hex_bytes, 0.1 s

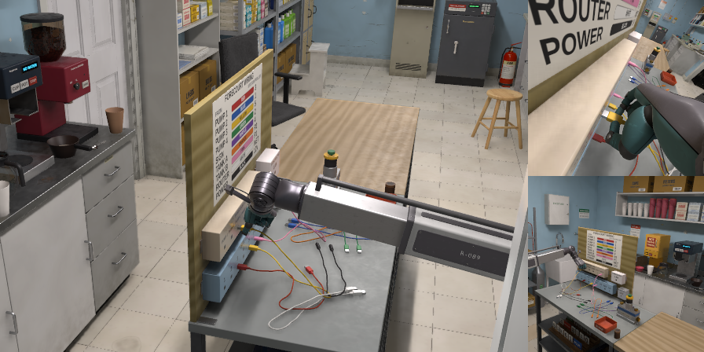R -30 845 1555, -32 95 6, 28 3 96, 0, tips 18 36 104, 19 60 104, 7 32 69, -8 29 64, -17 31 56. Base. Camera 1028, 1 40 92, 100 -2 0

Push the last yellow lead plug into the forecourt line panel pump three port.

80B7FD7F98447FF817FED80A80F7F980F7E77E380080080F800800800800800800800800800
